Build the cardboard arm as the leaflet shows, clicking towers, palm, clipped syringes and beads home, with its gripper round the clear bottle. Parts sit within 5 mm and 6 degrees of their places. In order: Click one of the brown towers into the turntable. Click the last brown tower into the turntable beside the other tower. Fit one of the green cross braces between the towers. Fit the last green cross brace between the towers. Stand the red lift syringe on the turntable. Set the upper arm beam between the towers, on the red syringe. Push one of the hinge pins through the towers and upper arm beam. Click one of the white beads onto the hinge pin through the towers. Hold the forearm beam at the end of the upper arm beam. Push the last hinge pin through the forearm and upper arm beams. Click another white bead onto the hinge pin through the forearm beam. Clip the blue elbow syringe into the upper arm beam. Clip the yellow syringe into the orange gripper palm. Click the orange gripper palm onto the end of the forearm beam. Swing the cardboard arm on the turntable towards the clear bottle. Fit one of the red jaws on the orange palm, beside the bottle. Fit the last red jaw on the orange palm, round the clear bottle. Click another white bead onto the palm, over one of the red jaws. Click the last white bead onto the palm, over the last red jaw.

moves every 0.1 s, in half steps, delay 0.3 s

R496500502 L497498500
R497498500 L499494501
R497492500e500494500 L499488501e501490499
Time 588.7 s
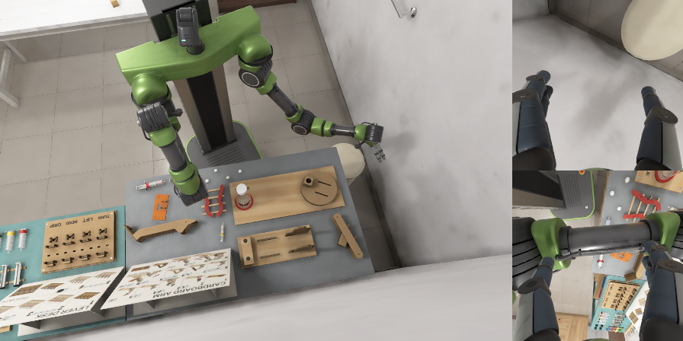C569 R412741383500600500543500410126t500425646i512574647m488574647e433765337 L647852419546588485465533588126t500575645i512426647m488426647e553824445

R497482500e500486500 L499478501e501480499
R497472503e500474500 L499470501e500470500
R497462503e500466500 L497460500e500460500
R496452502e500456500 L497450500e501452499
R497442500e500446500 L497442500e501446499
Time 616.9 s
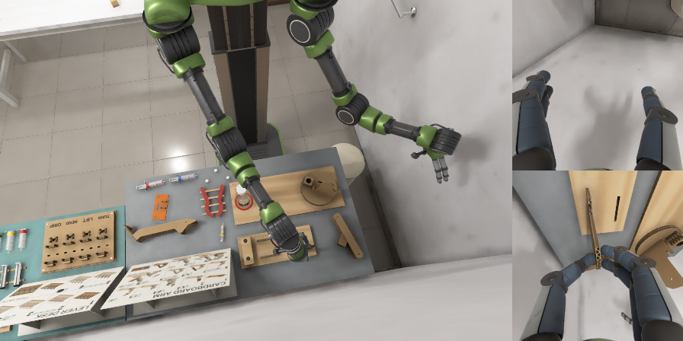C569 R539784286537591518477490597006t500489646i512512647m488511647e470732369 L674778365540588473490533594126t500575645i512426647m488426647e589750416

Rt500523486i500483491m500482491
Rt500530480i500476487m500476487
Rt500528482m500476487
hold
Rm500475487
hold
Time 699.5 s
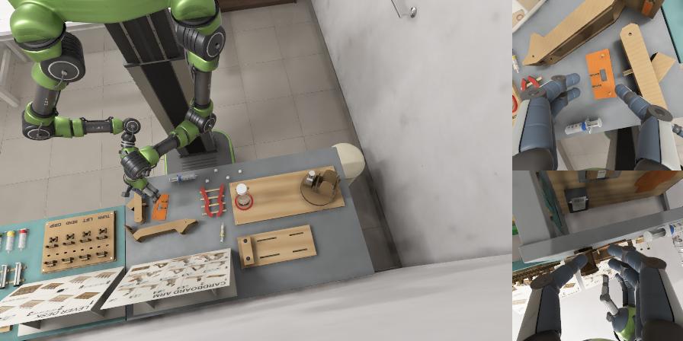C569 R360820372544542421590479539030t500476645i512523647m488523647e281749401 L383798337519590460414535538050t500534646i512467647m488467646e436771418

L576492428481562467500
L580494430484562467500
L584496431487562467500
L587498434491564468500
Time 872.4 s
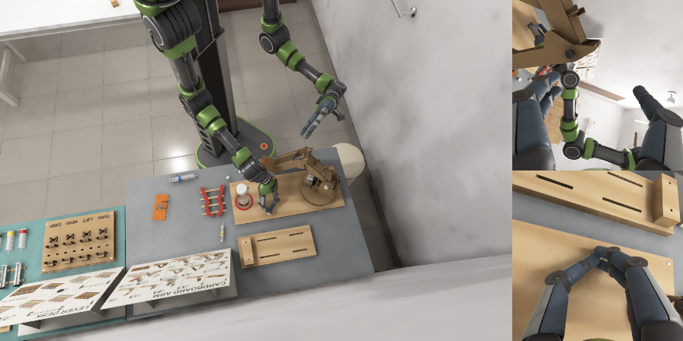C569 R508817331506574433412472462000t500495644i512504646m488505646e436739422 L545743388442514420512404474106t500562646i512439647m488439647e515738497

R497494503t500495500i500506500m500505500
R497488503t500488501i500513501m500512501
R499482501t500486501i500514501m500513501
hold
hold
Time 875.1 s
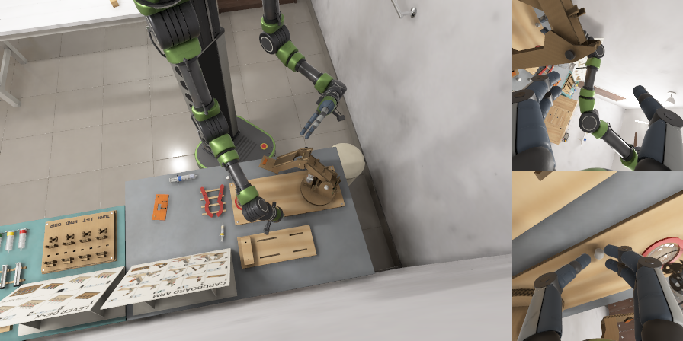C569 R508814324498597526403492523020t500481645i512518646m488518646e455733387 L545743388442514420512404474106t500562646i512439647m488439647e514738497

R500498503
hold
hold
R499508507
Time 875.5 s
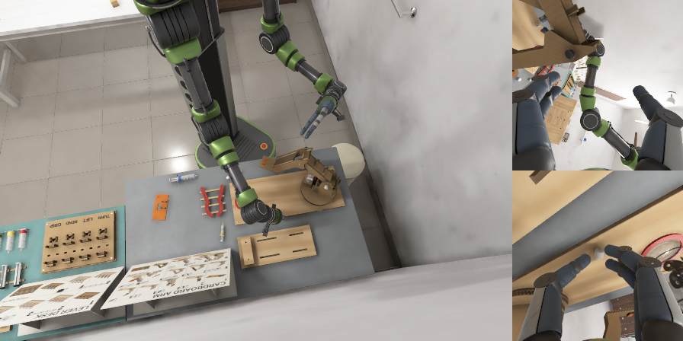C569 R508814324499596527403492524020t500481645i512518646m488518646e455733387 L545743388442514420512404474106t500562646i512439647m488439647e514738497

R501518511
R499522513
R500520508
hold
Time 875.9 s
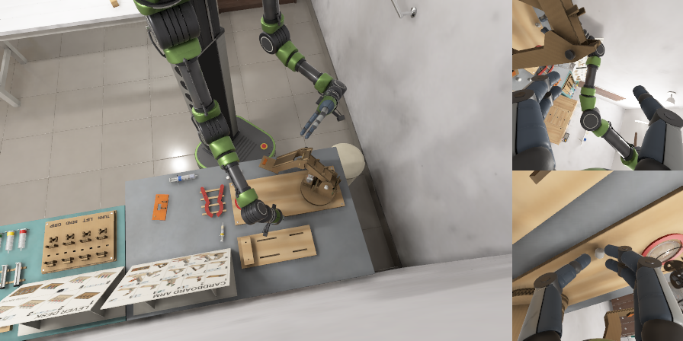C569 R509815325499596527403492524020t500481645i512518646m488518646e455733387 L545743388442514420512404474106t500562646i512439647m488439647e514738497

hold
R497502503
Rt500499501
hold
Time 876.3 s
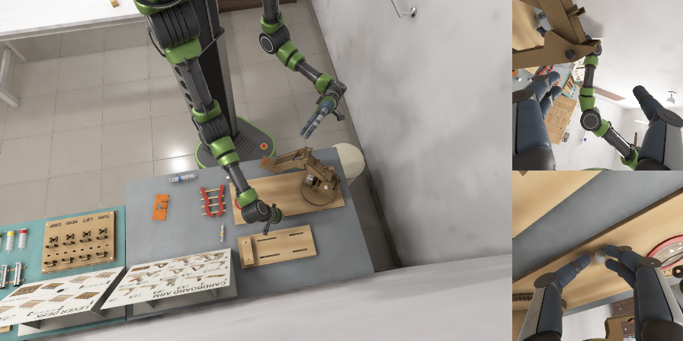C569 R509818326499596527403492524020t500482645i512518646m488518646e455733387 L545743388442514420512404474106t500562646i512439647m488439647e514738497

Rt500498501
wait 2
Rt500504500i500495500m500496500
hold
Rm500496500
Rt500504500i500495500m500495500
Rt500504500
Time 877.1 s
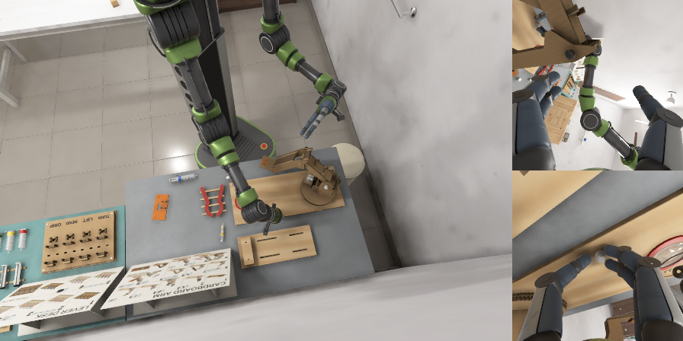C569 R509818326499596527403492524015t500484645i512516646m488516646e455733387 L545743388442514420512404474106t500562646i512439647m488439647e514738497

Rt500504500i500495500m500495500
Rt500499500i500495500m500501500
Ri500494500
Ri500494500
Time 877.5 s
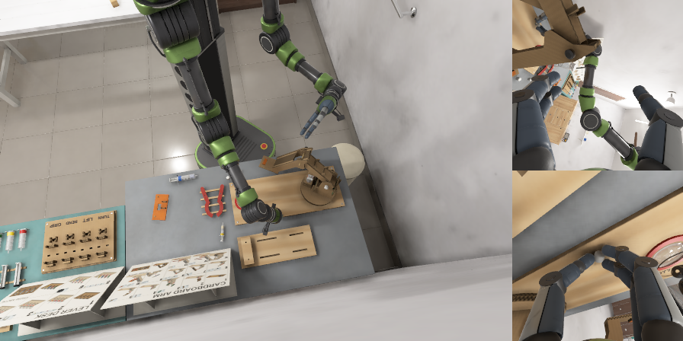C569 R508818326498596527403492524009t500488646i512514647m488513647e455733387 L545743388442514420512404474106t500562646i512439647m488439647e514738497

R500504503500500500500
Ri500493499
Ri500492499
hold
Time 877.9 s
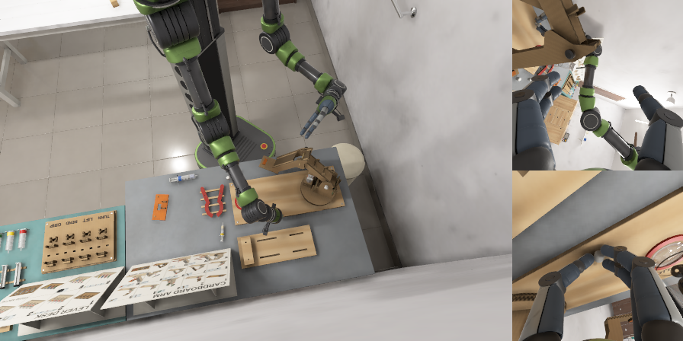C569 R508818326498596527403491524010t500486645i512512648m488514647e455733387 L545743388442514420512404474106t500562646i512439647m488439647e515738497

Rt500503499i500497498m500497499
Rt500506498i500495497m500495498
Rt500508497i500494497m500493498
Rt500504499i500497500m500496499
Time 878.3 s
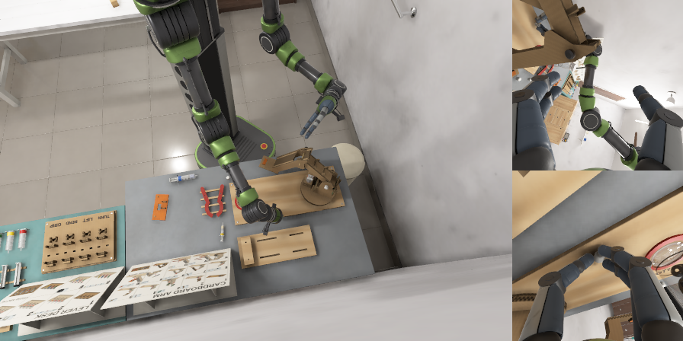C569 R509818326498596527403491524008t500486645i512509647m488513647e455733387 L545743388442514420512404474106t500562646i512439647m488439647e515738497

Ri500499500
Rm500495498
hold
hold
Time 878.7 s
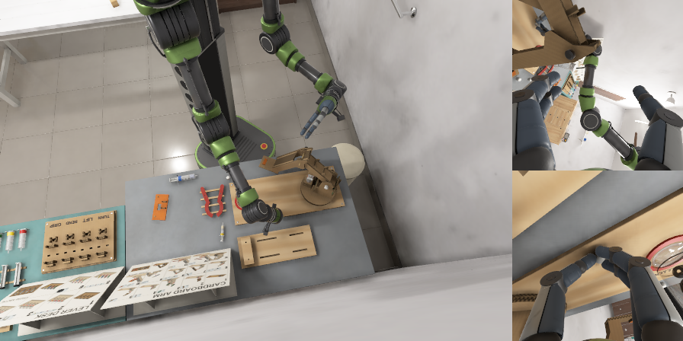C569 R509818326498596527403491524003t500489645i512506645m488513646e455733387 L545743388442514420512404474106t500562646i512439647m488439647e514738497

R497496503
R497492503
R497488503
R499488501m500496499
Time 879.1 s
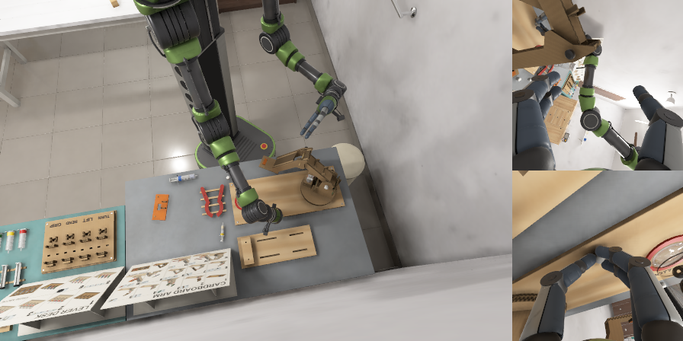C569 R509818326498596527403491524003t500489645i512506645m488512646e455733387 L545743388442514420512404474106t500562646i512439647m488439647e514738497

R500490503t500502499i500499500m500497500
Ri500498500
R500496503m500497499
Rt500503499m500496498
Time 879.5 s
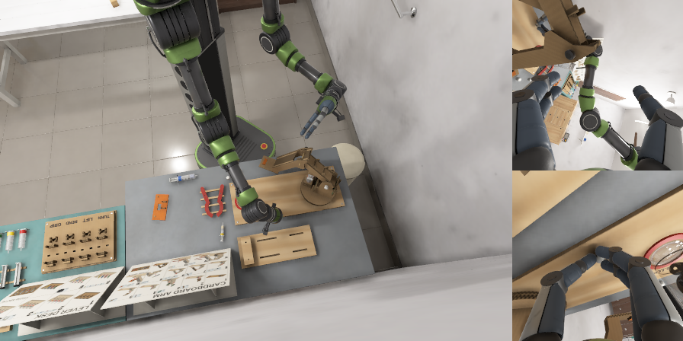C569 R509816326498596527403492524002t500490645i512506645m488511646e455733388 L545743388442514420512404474106t500562646i512439647m488439647e514738497

hold
hold
R499498501i500498499
hold
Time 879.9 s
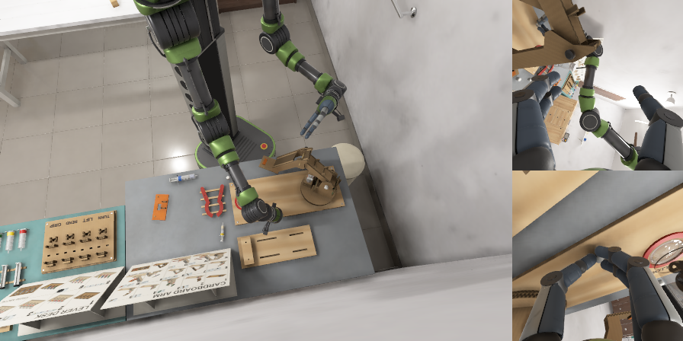C569 R509816326498596527403491524001t500490644i512505646m488511646e455733388 L545743388442514420512404474106t500562646i512439647m488439647e514738497

hold
R500498506487492502500
R500498508473484506500
R501498511464478507500
R499498513462478509500
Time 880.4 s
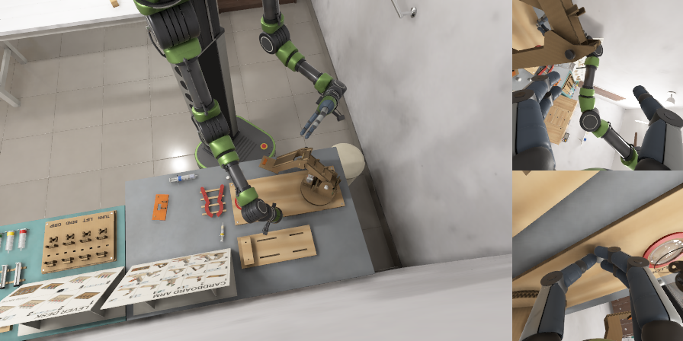C569 R509816326498597526403492523000t500490644i512504645m488511646e454733389 L545743388442514420512404474106t500562646i512439647m488439647e514738497

R499498513459478509500
R499498513459476509500m500496499
R501498511459476509500
R499498510461476508500
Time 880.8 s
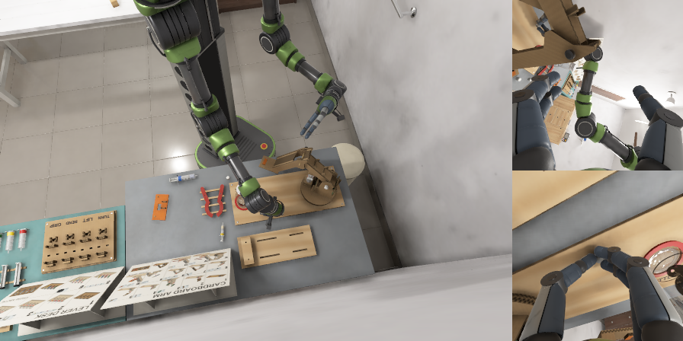C569 R509816327492599507401491514000t500490644i512504645m488511646e452736396 L545743388442514420512404474106t500562646i512439647m488439647e514738497

R499498510461478508500
R499500510461478508500
R498500511459476509500
R499500513459476509500
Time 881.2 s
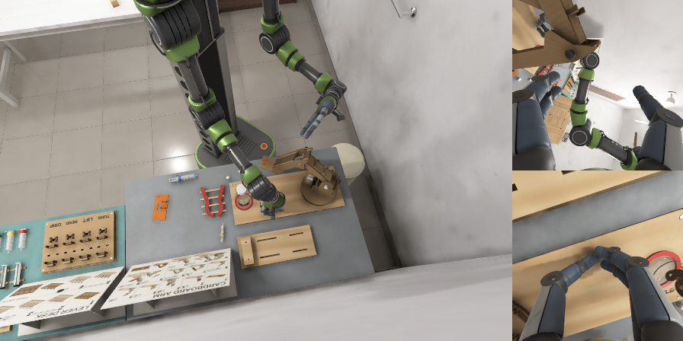C569 R509816328488597479401488501000t500490644i512504645m488511646e447738407 L545743388442514420512404474106t500562646i512439647m488439647e514738497

R499500513459476509500
R499500510461478508500
R496502510461478508500
R499502510461476508500
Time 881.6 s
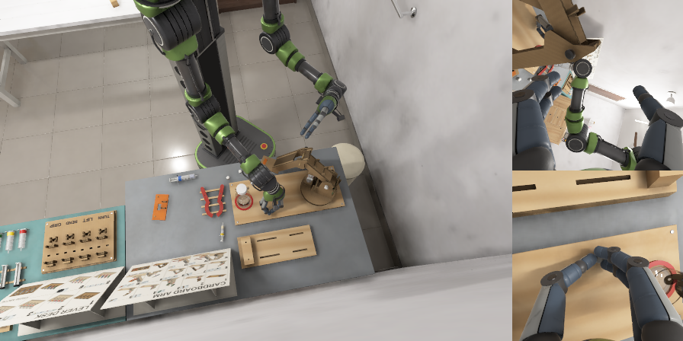C569 R509816329487588455402482491000t500490644i512504645m488511646e442739414 L545743388442514420512404474106t500562646i512439647m488439647e514738497

R499502510461476508500
R499504510464478507500
R498508509475486504500
R497514506
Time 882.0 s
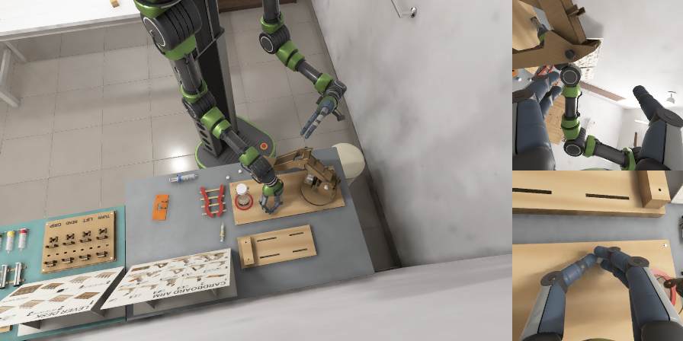C569 R508816330490577437404475484000t500490644i512504645m488511646e439739418 L545743388442514420512404474106t500562646i512439647m488439647e515738497

hold
hold
hold
hold
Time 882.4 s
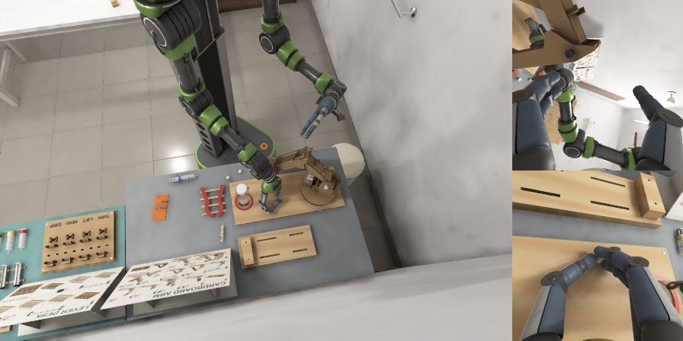C569 R509818330494567426407470481000t500490644i512503645m488511646e436739420 L545743388442514420512404474106t500562646i512439647m488439647e515738497

hold
hold
hold
R497502500m500495498
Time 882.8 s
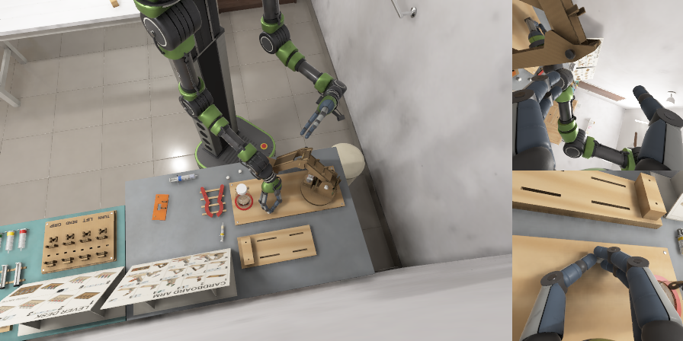C569 R509818331494567426407470481000t500490644i512503645m488511646e436739420 L545743388442514420512404474106t500562646i512439647m488439647e515738497

R497504500
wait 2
Rt500502499m500497499
Rt500501500m500499500
R497504500501500501500t500499500i500501500m500501500
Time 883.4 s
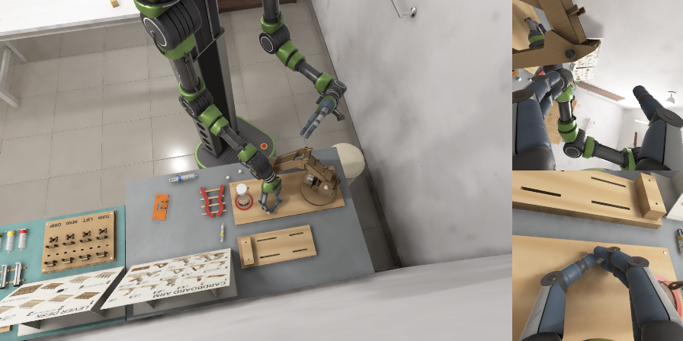C569 R509818331494567426407470481000t500490644i512503645m488511646e436739420 L545743388442514420512404474106t500562646i512439647m488439647e515738497

Rt500498500i500503500m500502500
Rt500497500i500504500m500504500
Rt500495500i500506501m500505500
Rt500492500i500515502m500509500
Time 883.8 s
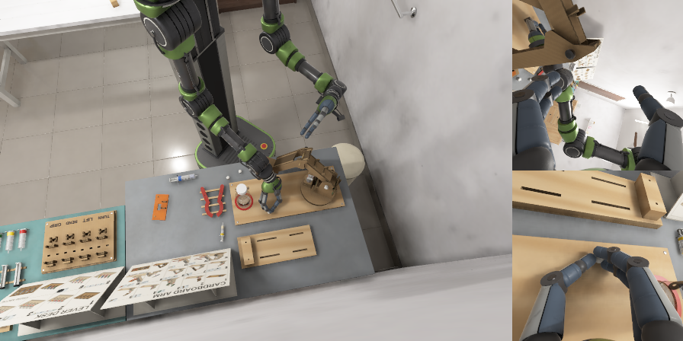C569 R509818331494567426407470480002t500489645i512503644m488512646e436739420 L545743388442514420512404474106t500562646i512439647m488439647e515738497

Rt500490501i500517502m500507500
Rt500489502i500516502m500503501
Rt500489503i500508502m500500501
Rt500489503i500500501
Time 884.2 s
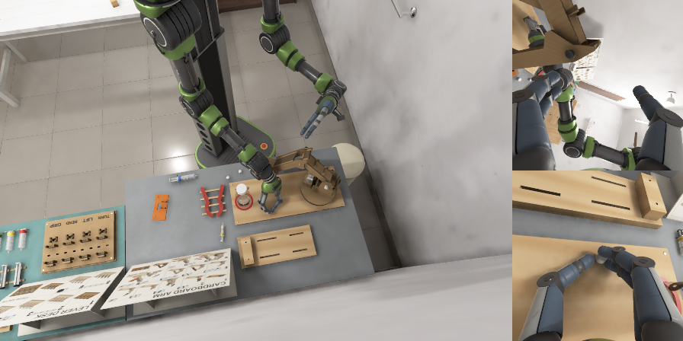C569 R508818330494567426407470480015t500485643i512515645m488519646e436739420 L545743388442514420512404474106t500562646i512439647m488439647e515738497

Rt500488503i500496500
Rt500488503
Rt500488503
Rt500488503
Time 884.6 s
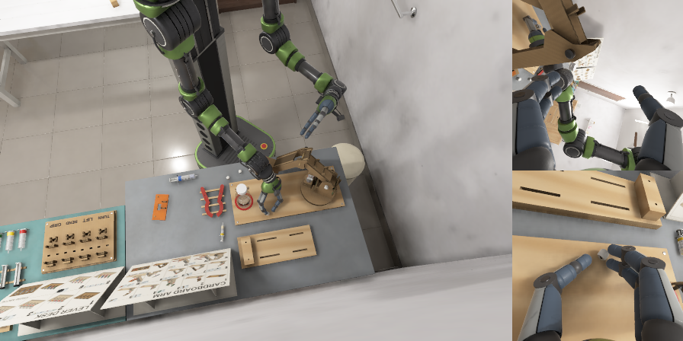C569 R508818330494567426407470480021t500482644i512521647m488520647e436739420 L545743388442514420512404474106t500562646i512439647m488439647e515738497

hold
Rt500487503
hold
Rt500487504
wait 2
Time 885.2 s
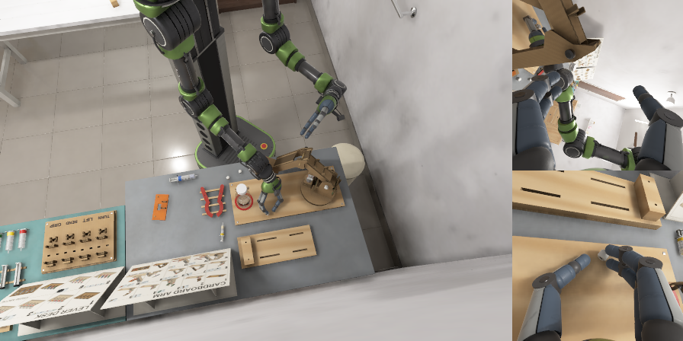C569 R508817330494567426407470480023t500480645i512519647m488519647e436739420 L545743388442514420512404474106t500562646i512439647m488439647e515738497

Rt500487503
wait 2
R500496506
R500486508506502500500
R497482503517508496500
R496482496532516491500
R492484488545522487500t500505499
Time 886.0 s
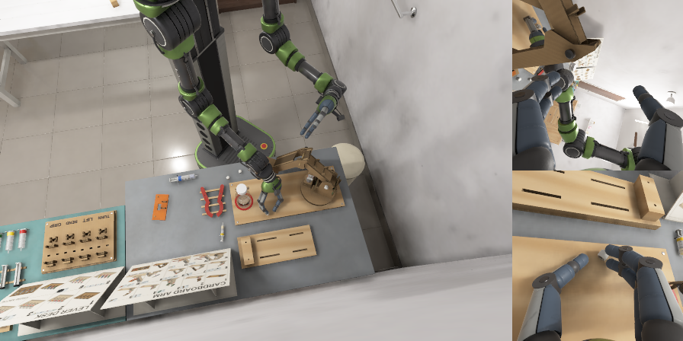C569 R509816331494567426407470480029t500473647i512519647m488519647e436739421 L545743388442514420512404474106t500562646i512439647m488439647e515738497

R492488485552524485500t500511498
R492490482556526483500t500511498
R493492480556526483500
R492494479556526483500t500503499
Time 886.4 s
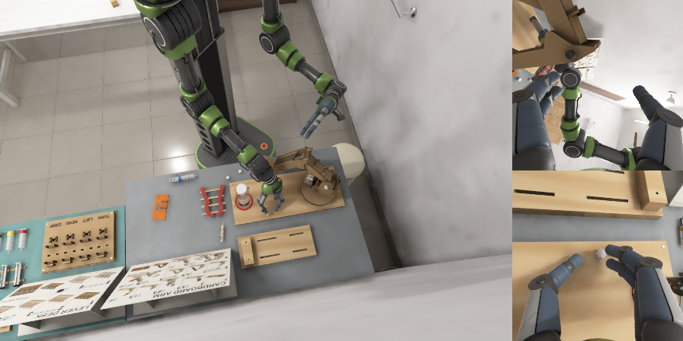C569 R508815330492582444403480485030t500473647i512519647m488519647e438739419 L545743388442514420512404474106t500562646i512439647m488439647e515738497

R492494479556526483500
R490494478556526483500
R491494481553524483500
R494496486538518488500
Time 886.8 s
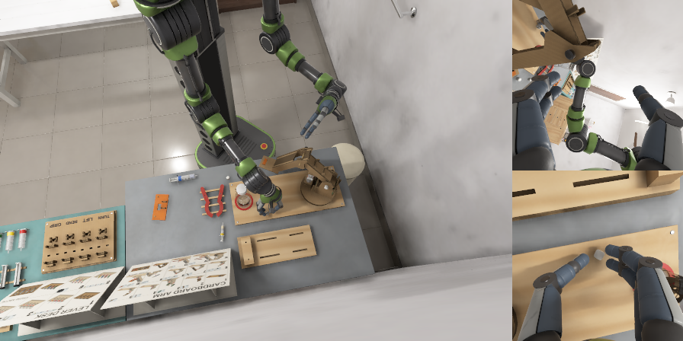C569 R507814327494597475400493496023t500479646i512519647m488519647e445739410 L545743388442514420512404474106t500562646i512439647m488439647e515738497

hold
hold
hold
hold
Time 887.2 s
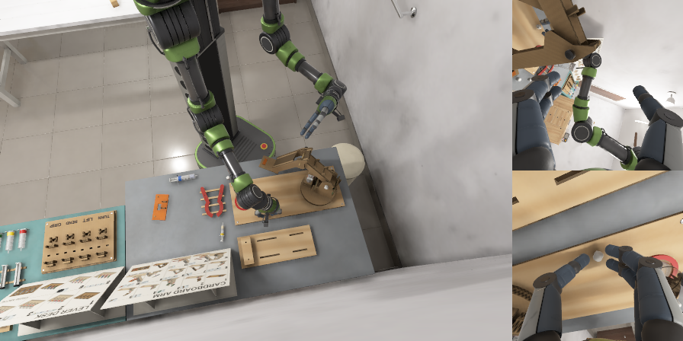C569 R506814325500600500400500507023t500480646i512519647m488519647e448737400 L545743388442514420512404474106t500562646i512439647m488439647e514738497

R499498501
hold
hold
R499510501
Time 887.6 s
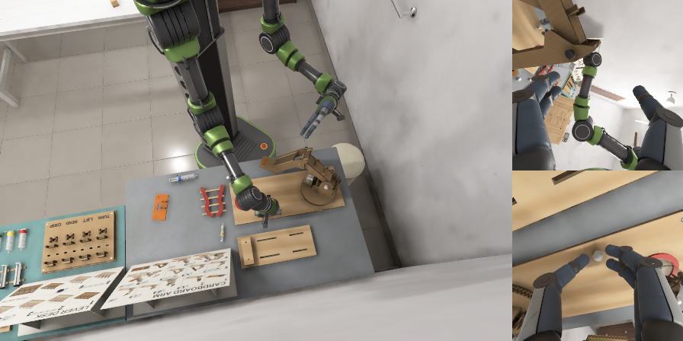C569 R506814325500600500400500507023t500480646i512519647m488519647e448737400 L545743388442514420512404474106t500562646i512439647m488439647e514738497

R497520503
R499526504
R499522504
hold
R499506501
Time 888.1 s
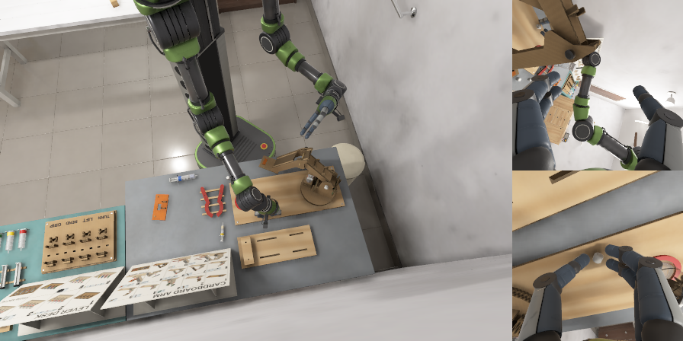C569 R506817325500600500400500507023t500480646i512519647m488519647e449737400 L545743388442514420512404474106t500562646i512439647m488439647e514738497

R499500501499500501500
R499500501
hold
hold
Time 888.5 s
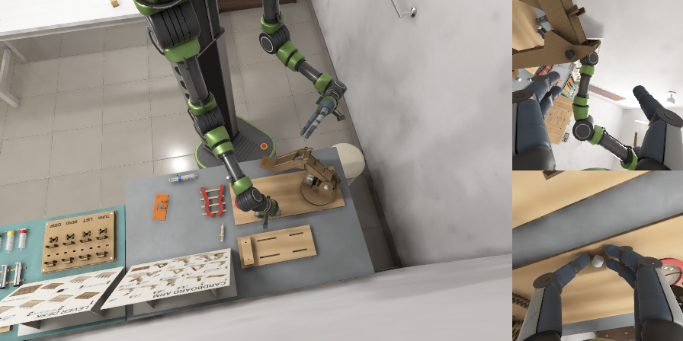C569 R506818325500600500400500507023t500480646i512519647m488519647e449737399 L545743388442514420512404474106t500562646i512439647m488439647e514738497

hold
Rt500504500m500497501
Rt500503501
hold
Rm500498500
Rm500499500
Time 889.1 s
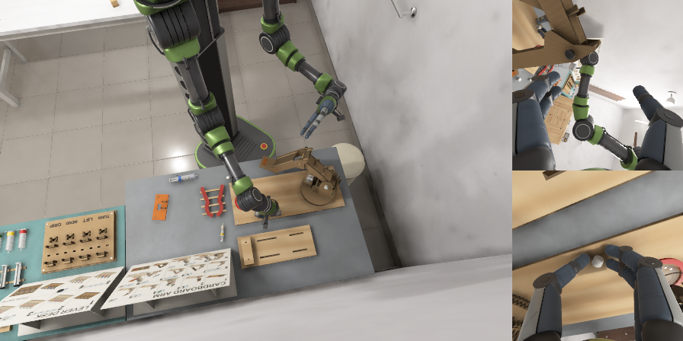C569 R506818325500600500400500507022t500480645i512519647m488519647e449737399 L545743388442514420512404474106t500562646i512439647m488439647e514738497

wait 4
R499500501
R499498501
hold
hold
Rt500501499m500496500
Rt500505499m500494498
Rt500505499m500494498
Rm500494498
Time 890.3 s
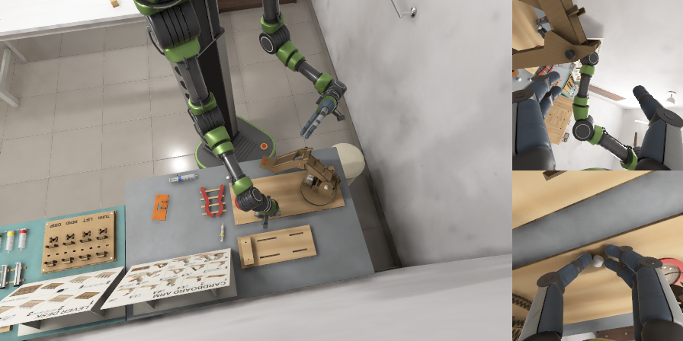C569 R505818325500600500400500507018t500483646i512519647m488517648e449737399 L545743388442514420512404474106t500562646i512439647m488439647e514738497

hold
Rm500494498
Rm500495498
hold
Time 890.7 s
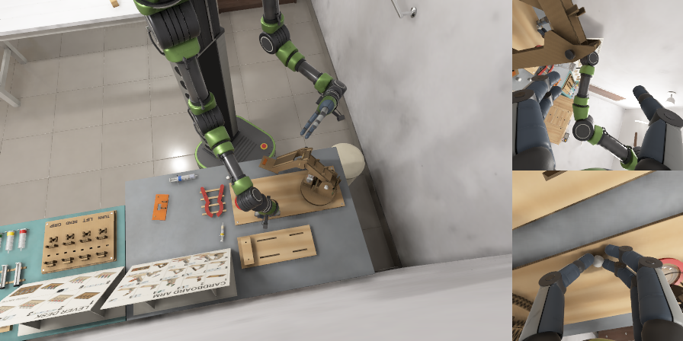C569 R505818325500600500400500507013t500486646i512519647m488513647e449737399 L545743388442514420512404474106t500562646i512439647m488439647e514738497

Rt500503499
hold
hold
R499490501
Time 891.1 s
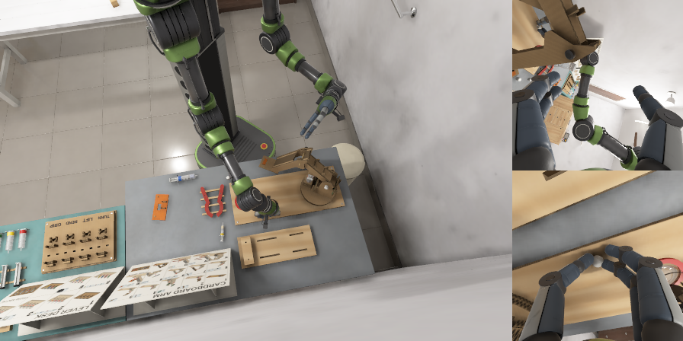C569 R505818325500600500400500507013t500486646i512519647m488512646e449737399 L545743388442514420512404474106t500562646i512439647m488439647e514738497

R503484503
R516482506491490498500
R534484510484478494500
R547486513476470491500
R553488513471466490500
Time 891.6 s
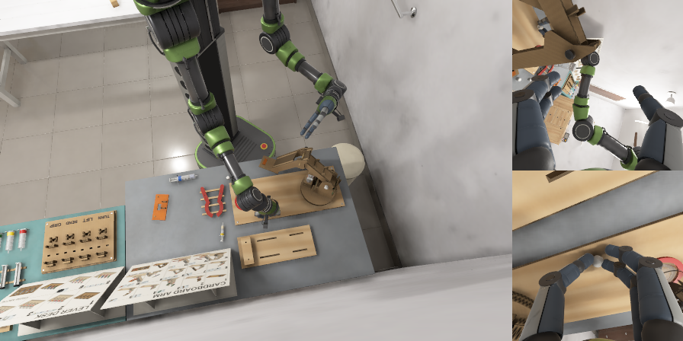C569 R506817325500600499400500507013t500486646i512519647m488512646e449737400 L545743388442514420512404474106t500562646i512439647m488439647e514738497

R556492516467464489500
R555492517465464488500
R553492519465466488500
R551494522464466486500
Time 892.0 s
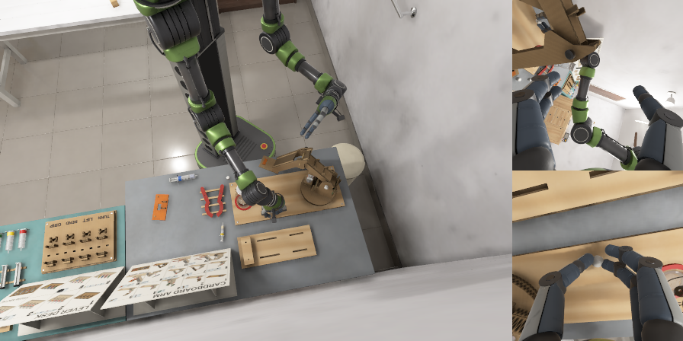C569 R515815327507598484401505486013t500486646i512519647m488512646e448738404 L545743388442514420512404474106t500562646i512439647m488439647e514738497

R546494523463468488500
R542494522461468486500
R536496522460470488500
R528498520460472488500
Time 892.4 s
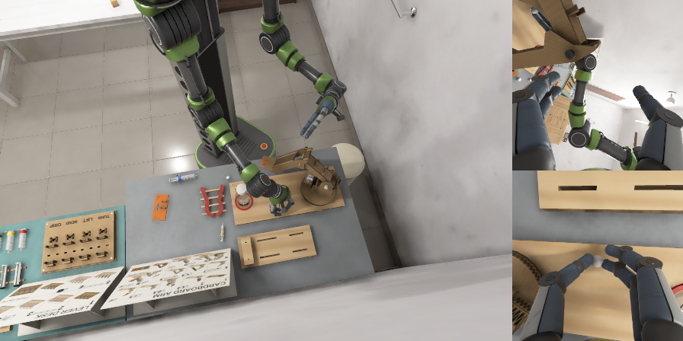C569 R524814329519592466406506466013t500486646i512519647m488512646e447739408 L545743388442514420512404474106t500562646i512439647m488439647e514738497

R519500520458476489500
R508500518456478489500
R499500516453480492500
R486502512452482494500
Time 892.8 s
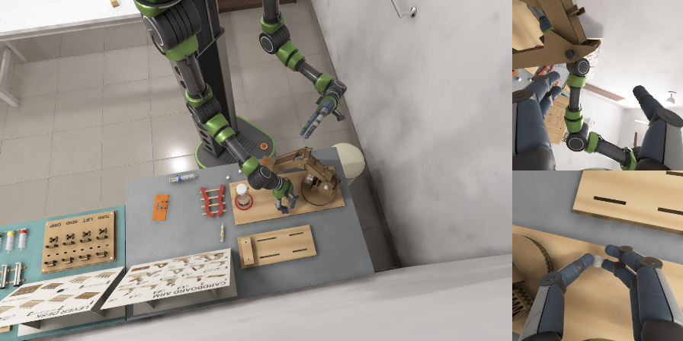C569 R530813332532580449414502449013t500486646i512519647m488512646e444739413 L545743388442514420512404474106t500562646i512439647m488439647e514738497

R475504507450484498500
R466506502450488501500
R457510499451490507500
R452512497452490508500
